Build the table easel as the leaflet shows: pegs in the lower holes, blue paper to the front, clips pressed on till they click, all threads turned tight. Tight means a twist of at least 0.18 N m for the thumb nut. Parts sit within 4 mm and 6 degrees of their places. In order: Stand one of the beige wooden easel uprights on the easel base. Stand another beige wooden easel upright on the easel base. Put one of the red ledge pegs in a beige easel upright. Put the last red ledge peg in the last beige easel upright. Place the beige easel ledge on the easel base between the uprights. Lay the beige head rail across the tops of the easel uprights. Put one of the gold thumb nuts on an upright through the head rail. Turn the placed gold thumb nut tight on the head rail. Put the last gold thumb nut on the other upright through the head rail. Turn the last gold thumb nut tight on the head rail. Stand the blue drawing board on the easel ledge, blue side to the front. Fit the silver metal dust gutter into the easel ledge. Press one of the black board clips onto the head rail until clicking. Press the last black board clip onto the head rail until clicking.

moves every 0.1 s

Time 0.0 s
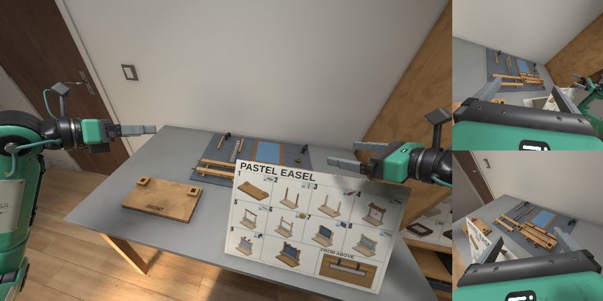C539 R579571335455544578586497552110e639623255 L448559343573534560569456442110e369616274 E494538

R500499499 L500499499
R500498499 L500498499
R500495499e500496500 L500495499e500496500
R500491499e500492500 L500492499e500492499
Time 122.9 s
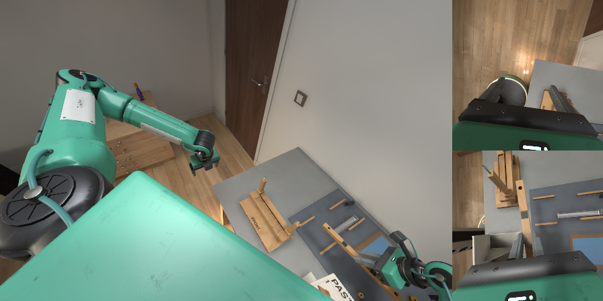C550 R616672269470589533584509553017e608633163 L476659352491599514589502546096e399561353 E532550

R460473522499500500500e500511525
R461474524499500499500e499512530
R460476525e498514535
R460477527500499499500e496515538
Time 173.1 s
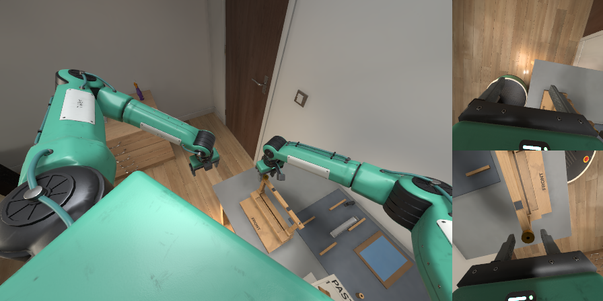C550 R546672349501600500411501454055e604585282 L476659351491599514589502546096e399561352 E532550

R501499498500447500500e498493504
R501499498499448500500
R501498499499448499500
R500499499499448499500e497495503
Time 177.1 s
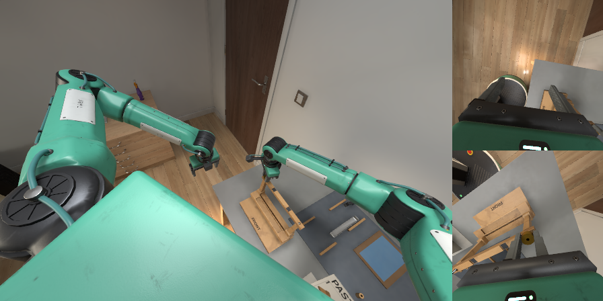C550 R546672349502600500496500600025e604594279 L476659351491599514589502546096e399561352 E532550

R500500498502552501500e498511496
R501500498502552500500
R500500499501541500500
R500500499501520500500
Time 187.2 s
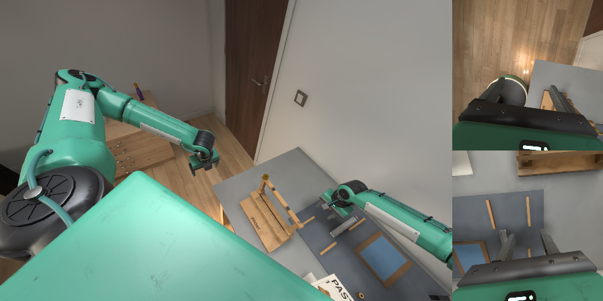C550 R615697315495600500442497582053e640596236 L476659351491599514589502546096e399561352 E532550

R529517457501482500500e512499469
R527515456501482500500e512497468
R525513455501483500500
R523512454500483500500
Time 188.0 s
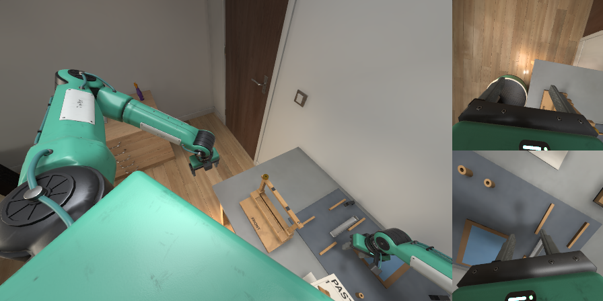C550 R635708279496600501410496544053e649592206 L476659351491599514589502546096e399561353 E532550

R517506450500484499500e504489469
R514506449500484499500e503490468
R513505448500484499500e502489469
R511505447500484499500
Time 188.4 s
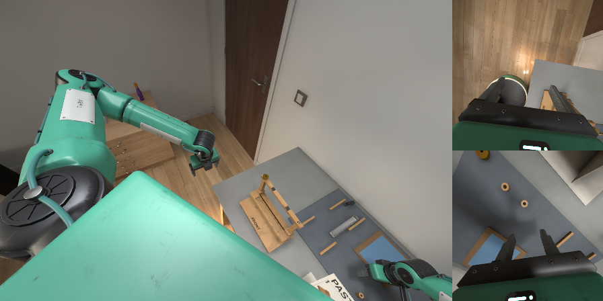C550 R642711257497600500402497521053e651587192 L476659351491599514589502546096e399561353 E532550

R510504448500484499500
R508505447500485499500
R507506447500485499500
R506508448500485499500
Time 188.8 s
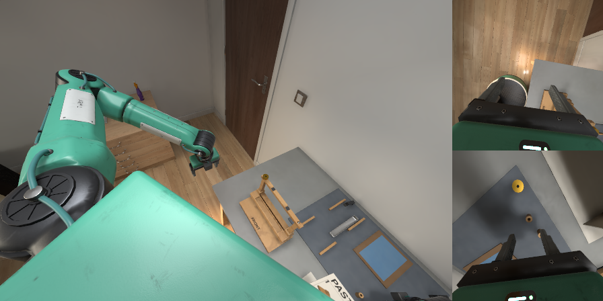C550 R647714232498600500400498494053e650582178 L476659352491599514589502546096e399562353 E532550

R503509449500486499500
R502508454500487499500
R501507461500489499500
R501505473500493499500
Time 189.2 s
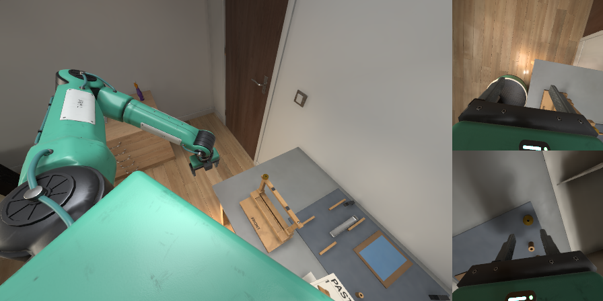C550 R648718212499600500403499475053e648580170 L476659352491599514589502546096e399562353 E532550

R500503484500496499500
R499501493
hold
R500499499
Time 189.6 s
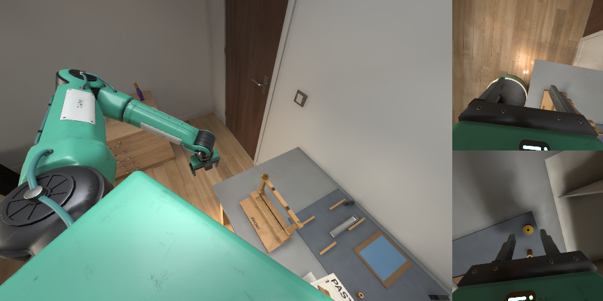C550 R649719208500600500404500471053e648579168 L476659352491599514589502546096e399562353 E532550

hold
hold
hold
R498499501
hold
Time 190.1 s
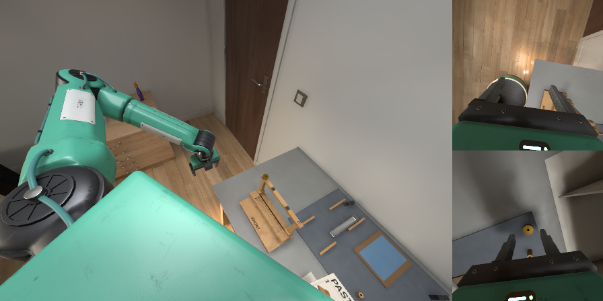C550 R649719208500600500404500471053e648579169 L476659352491599514589502546096e399562353 E532550

hold
hold
R498503500500499500500e502502507
R498508501
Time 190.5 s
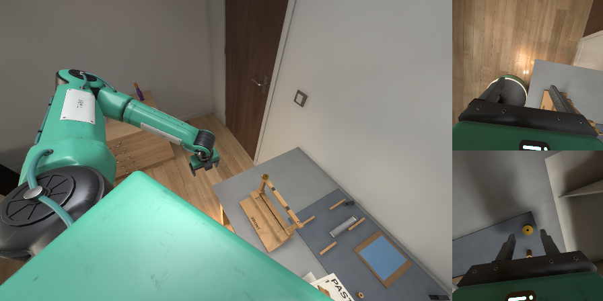C550 R648719208500600500404500471053e648580170 L476659352491599514589502546096e399562353 E532550

R499513502
R499517501500500501500
R499518501
R499516500
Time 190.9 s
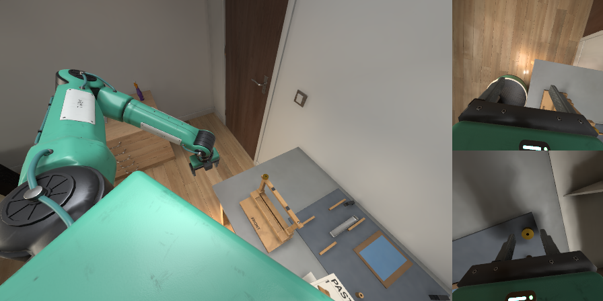C550 R648728209499600500404499470053e648585174 L476659352491599514589502546096e399561353 E532550

R499511500
R499507500
hold
hold
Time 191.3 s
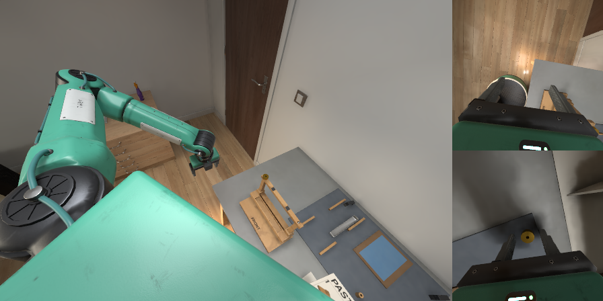C550 R648730209499600500404499471053e648588177 L476659352491599514589502546096e399561353 E532550

R499499499
hold
R499499499500499500460
R499499500500499500460
R499499500500500500460
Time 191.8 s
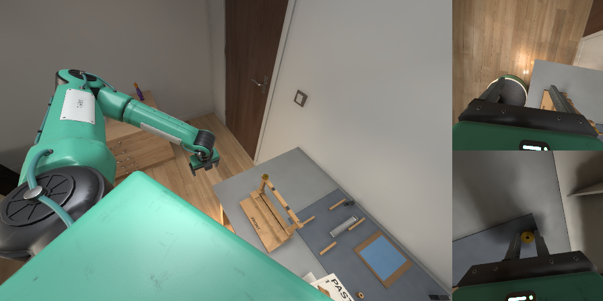C550 R648730209499600500405499470026e648588177 L476659352491599514589502546096e399561353 E532550

R499499500500500500472
R499498499
R499496499
R500492500
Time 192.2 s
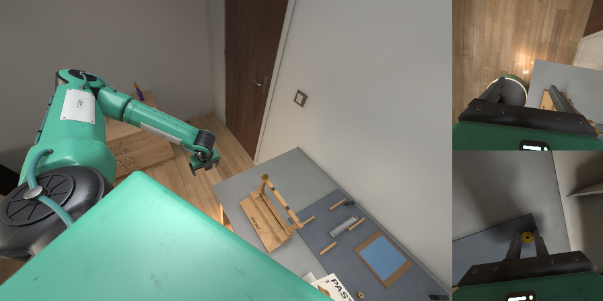C550 R648730209499600500405499470026e648588176 L476659352491599514589502546096e399561353 E532550

R500484501500499500500
R500476502500497500500
R500467506500493500500
R500458511500489500500
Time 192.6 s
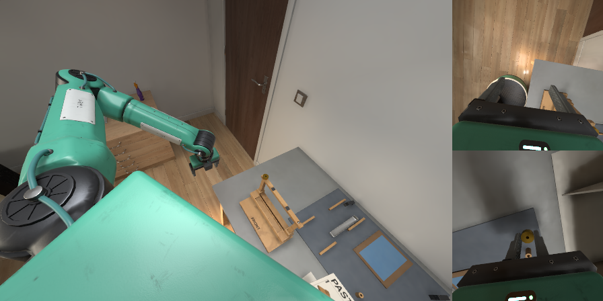C550 R649718211499600500407499463026e648581171 L476659352491599514589502546096e399561353 E532550

R498453516500486500500
R496452520500484500500
R494452524500483500500
R491454526500483500500
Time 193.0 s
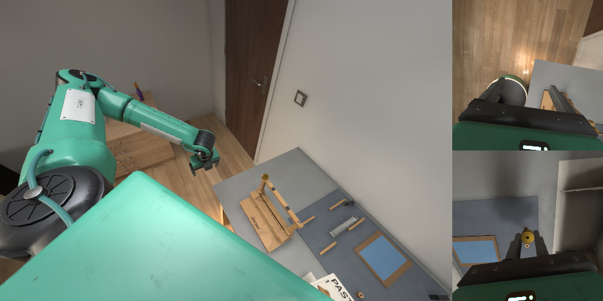C550 R648700219500600500417500444026e648570164 L476659352491599514589502546096e399562353 E532550

R488457529500483500500
R485460531500483500500
R481462534500483500500e504494508
R479465536501483500500
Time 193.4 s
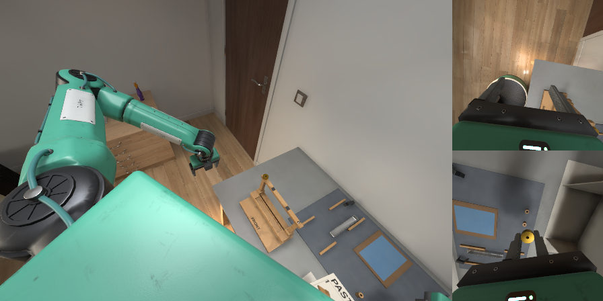C550 R641680235500600500437500422026e648566163 L476659352491599514589502546096e399562353 E532550

R477468537501483500500
R474471537500483500500
R472473538500483499500
R470475539500483499500
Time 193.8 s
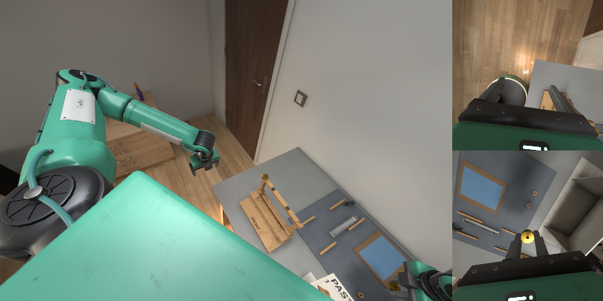C550 R630668251501600501459501409026e651567171 L476659352491599514589502546096e399562353 E532550

R469478540500483500500e510503541
R468481539500483500500e509502545
R467483539500483500500e507503548
R465485538500483500500
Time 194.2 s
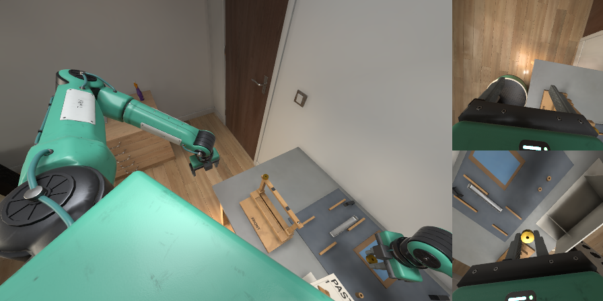C550 R616660268501600501484501401026e654568189 L476659352491599514589502546096e399561353 E532550

R464487538500483499500
R463490537501483499500
R462492537501483500500
R461494536500483500500e492503557
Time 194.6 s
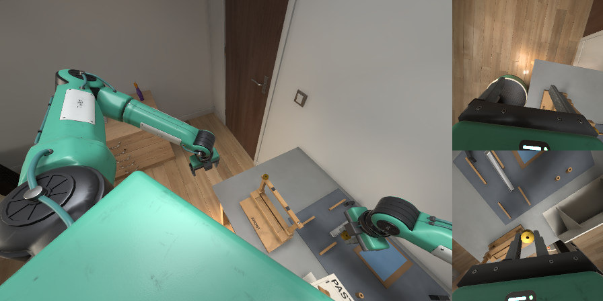C550 R600657285501600501509501400026e654571212 L476659351491599514589502546096e399561353 E532550

R458498533500482500500e487503560
R457502530500483499500
R457508523500484499500
R459512515500484500500
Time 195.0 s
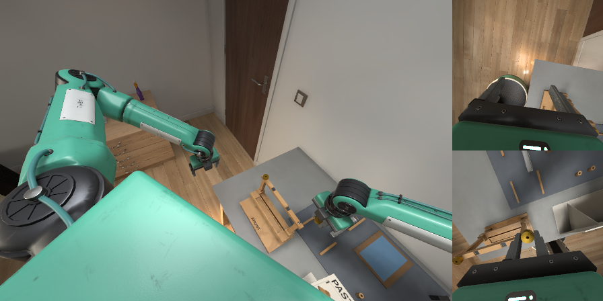C550 R582659296502600501534500406026e648573235 L476659351491599514589502546096e399561352 E532550

R466516506501487500500
R476516501501490500500
R487513498500494500500
R495508498
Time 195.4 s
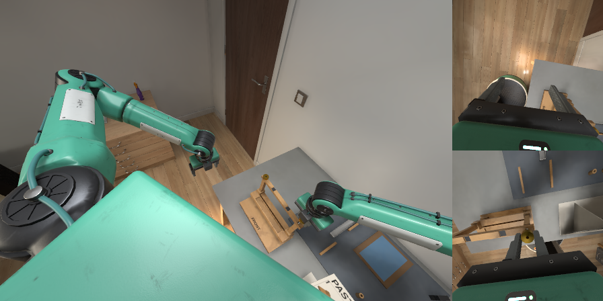C550 R572665298502600501546500411026e643579245 L476659351491599514589502546096e399561352 E532550

R499503498
hold
R500499498
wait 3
R501499498
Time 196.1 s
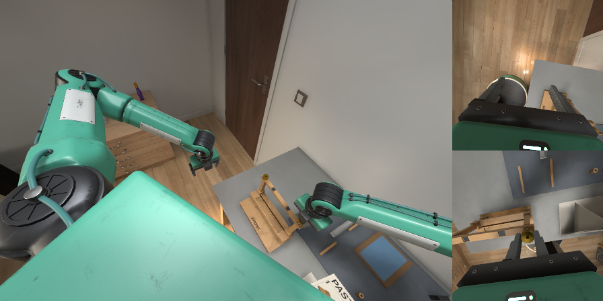C550 R572666298502600501546500411026e642580245 L476659351491599514589502546096e399561352 E532550

R501499497
hold
hold
hold
R500501499500500501500
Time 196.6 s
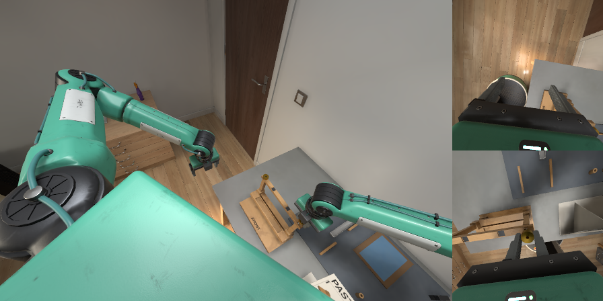C550 R572666297502600501546500411026e642580245 L476659351491599514589502546096e399561352 E532550

R500502500500500502500
R500503500500500502500
R500503500499500502500
R500505500
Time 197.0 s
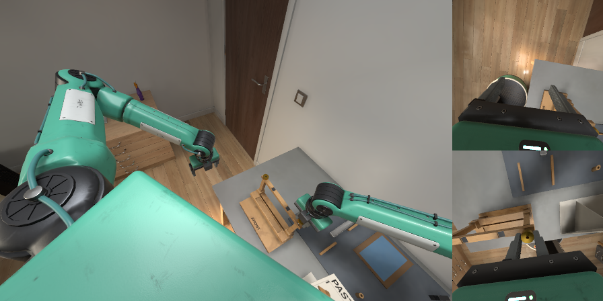C550 R572668298499600500546501411026e642581244 L476659351491599514589502546096e399561352 E532550

R500506499
R500507498
R500506499501503500500
R500504499501521500500
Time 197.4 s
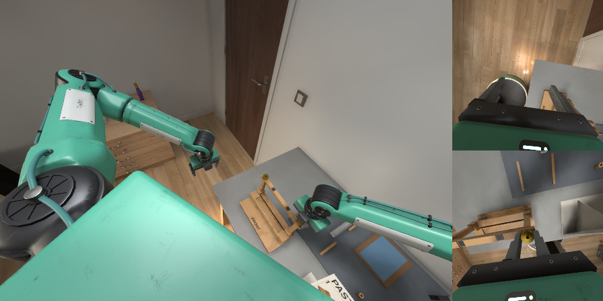C550 R572671298499600501541501409026e642582244 L476659351491599514589502546096e399561352 E532550

R500501499500541500500e499511495
R500500498500550500500
R500500499500552500500
R500500498500552501500
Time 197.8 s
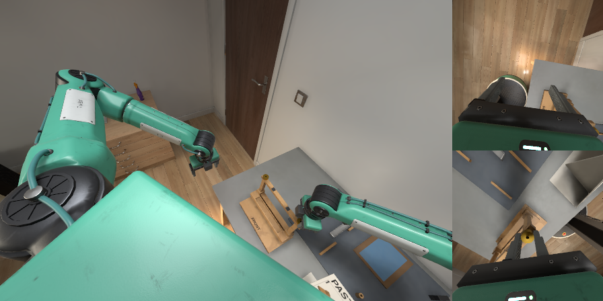C550 R572671298500600501469501405026e641589241 L476659351491599514589502546096e399561352 E532550

R500500498500552501500e498515492
R500500498500552501500
R500500499500552501500
R500501499500552501500
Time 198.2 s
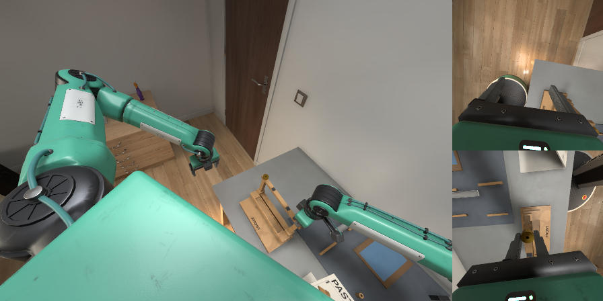C550 R572671298500600501411500454026e640595237 L476659351491599514589502546096e399561352 E532550

R500501498500552501500
R500501498500551501500e495515493
R500501498500551501500
R500501498500552501500
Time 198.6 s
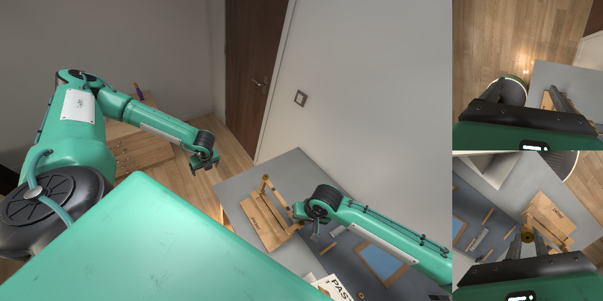C550 R573671298500600501404500529026e639602233 L476659351491599514589502546096e399561353 E532550

R500501498500552501500
R500501498500552500500e493516493
R499501498500552500500
R499501498500552500500
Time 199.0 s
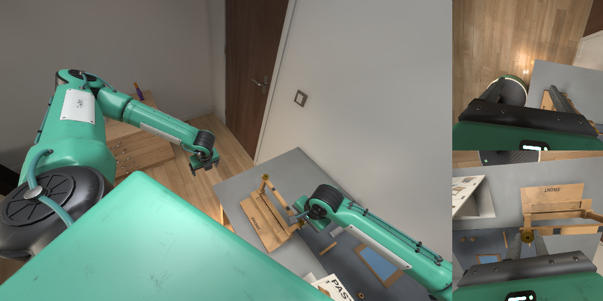C550 R573671298500600501453499588026e636610229 L476659351491599514589502546096e399561353 E532550

R500501498500552500500
R500501498500551500500e490517492
R500501498500551501500
R499501498500552501500
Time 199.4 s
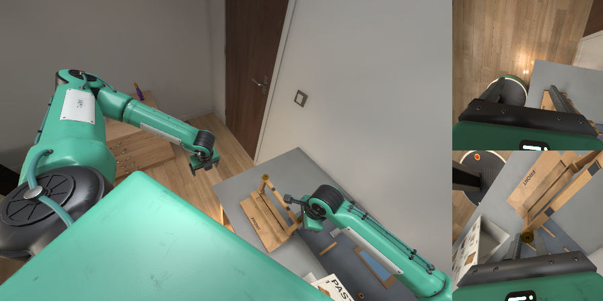C550 R573671298499600501528499596026e631618225 L476659351491599514589502546096e399561353 E532550

R499501497499549500500e487518493
R499501497499530500500
hold
hold
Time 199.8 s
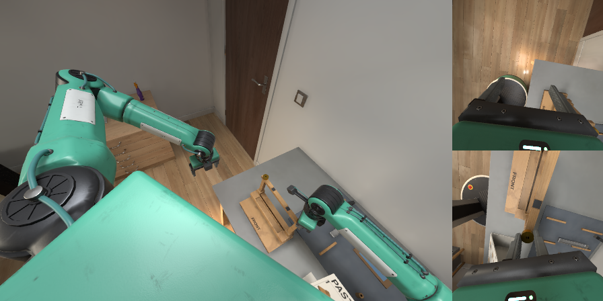C550 R573671298500600501561499580026e628623223 L476659351491599514589502546096e399562353 E532550

R500501498500500501500
hold
hold
R499501498499499500530
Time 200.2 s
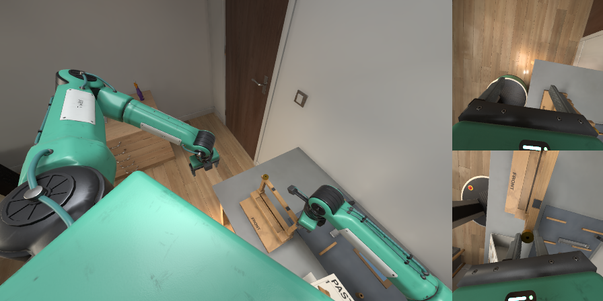C550 R573671298500600501561499579026e628623222 L476659351491599514589502546096e399562353 E532550

hold
hold
hold
R501499499500496501500
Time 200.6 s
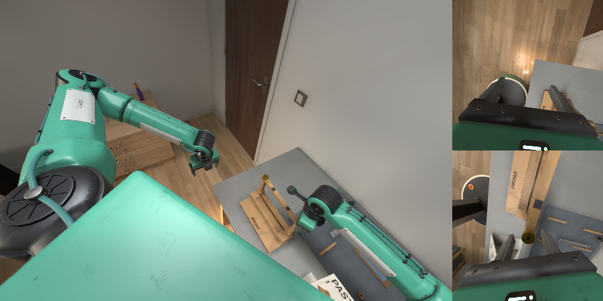C550 R573671298500600500560500580056e627623223 L476659351491599514589502546096e399561353 E532550

R501499499500478500500
R500499499500459500500
R500498499500450500500e514480511
R501498499500448500500
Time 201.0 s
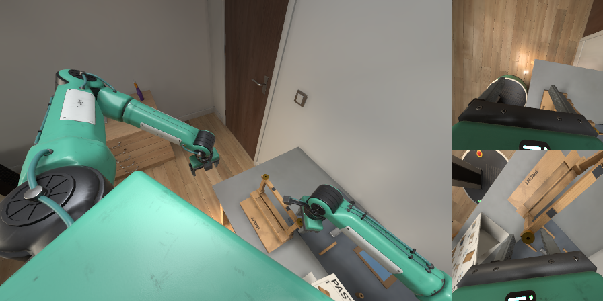C550 R573671298500600500504500600056e631618226 L476659351491599514589502546096e399561353 E532550

R501498499500447500500
R500498499500448500500e510480510
R500499498500448500500
R500499499500448500500
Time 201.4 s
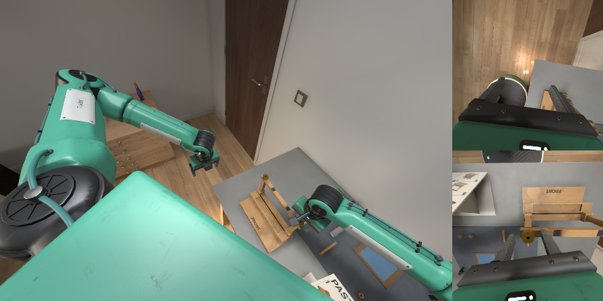C550 R573671298500600501440500580056e636609229 L476659351491599514589502546096e399562353 E532550

R500499499499448500500
R501499499499447500500e508481511
R500499499500447501500
R500499499500448500500
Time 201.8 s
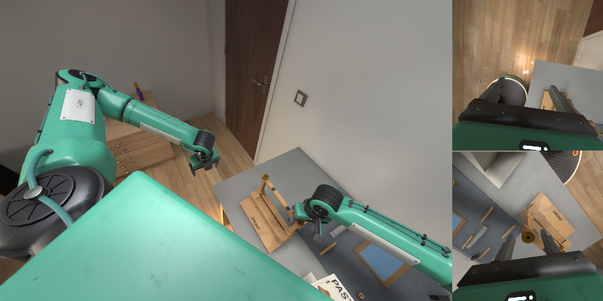C550 R573671298499600501400499504056e639602233 L476659351491599514589502546096e399561352 E532550

R500499498500448500500e505482510
R500499499500448500500
R501499499500448500500
R500499499500448500500
